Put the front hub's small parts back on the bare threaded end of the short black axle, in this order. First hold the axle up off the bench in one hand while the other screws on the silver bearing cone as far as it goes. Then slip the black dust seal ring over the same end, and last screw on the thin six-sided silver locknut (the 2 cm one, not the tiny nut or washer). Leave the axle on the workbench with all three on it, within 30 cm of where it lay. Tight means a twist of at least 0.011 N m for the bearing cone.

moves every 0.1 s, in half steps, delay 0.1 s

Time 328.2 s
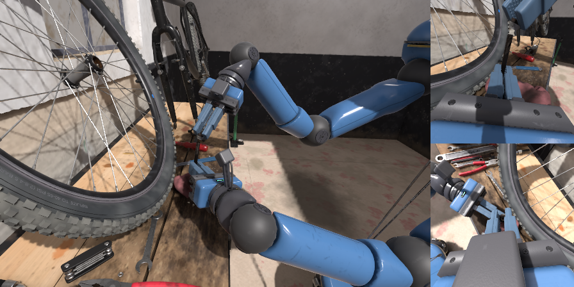C524 R491554373456567441411476539013e576567419 L488575373453504588587517546007e592596324

R500506500
R500506500
hold
R500504498
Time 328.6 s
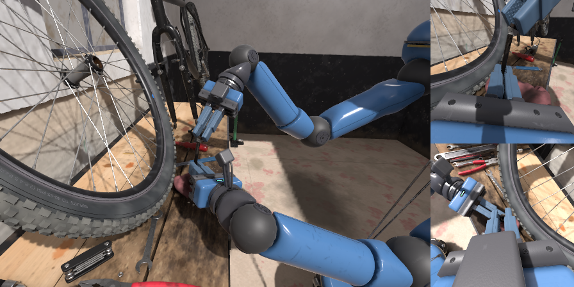C524 R491556373456567441411476539013e577568419 L488575373453504588587517546007e592596324

R498502498
R498500498
R496500497
hold
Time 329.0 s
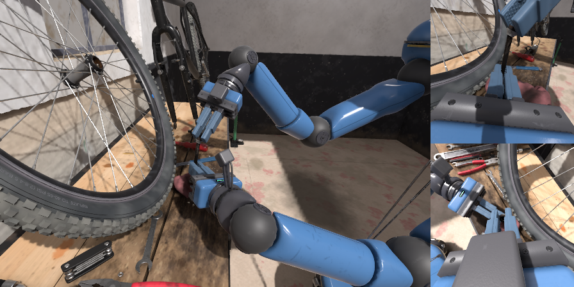C524 R491556373456568441411476539013e577568419 L488575372453504588587517546007e592596324

R498498498505500493500
R498500498508500483500
R496500497511498479500
R498500498511498477500
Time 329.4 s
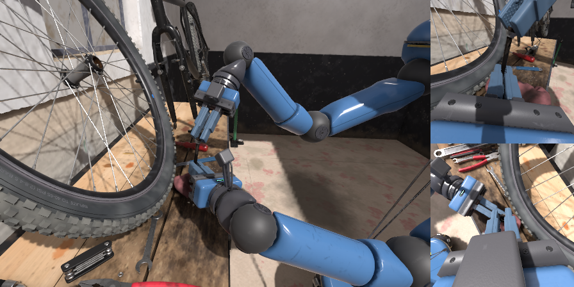C524 R490557372464575445409484537013e574561418 L488575372452504588587517546007e592596324

R500500500511500481500
R502500500508500489500
hold
R502498500500500498500
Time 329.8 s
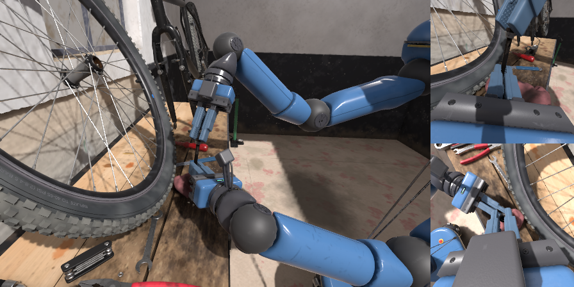C524 R490557372472581449407490536013e572554416 L488575373453504588587517546007e592596324

hold
hold
R500504500500500500507
R498510500
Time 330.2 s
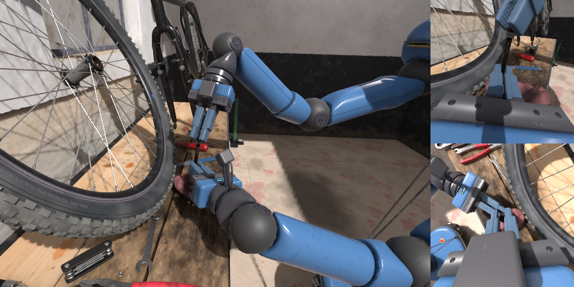C524 R490557372472581449407491536013e572554416 L488575373453504588587517546007e592596324

R498512500
R498510498
R500508498
R500508500500500500510
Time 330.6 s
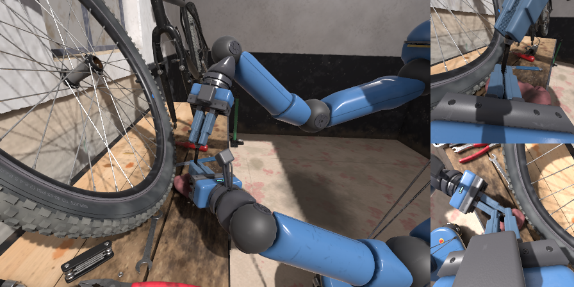C524 R490560372472581449407491536013e572554416 L488575373453504588587517546007e592596324

R500504500500500500508
R500502500502500500500
R502502500508500497500
R502502500517502492500
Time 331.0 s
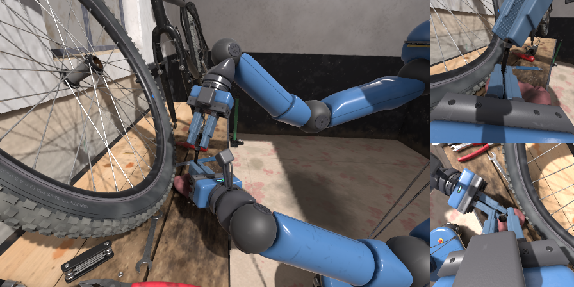C524 R490561372473582450407491536021e572555416 L488575373453504588587517546007e592596324

R502504502528502490500
R502506502532502488500
R502504502534504488500
R502504502534504486500
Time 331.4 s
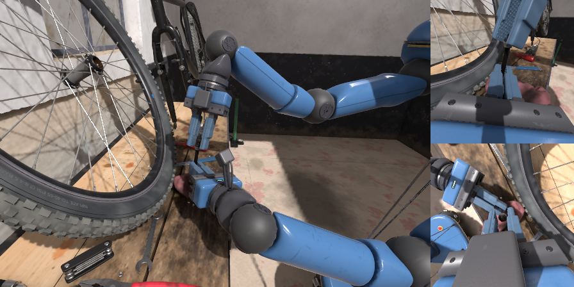C524 R490562372479593468407491536021e571546411 L488575373453504588587517546007e592596324

R502504502530502488500
R502502502523496493500
R502500502518464502500
R502498502515428508500
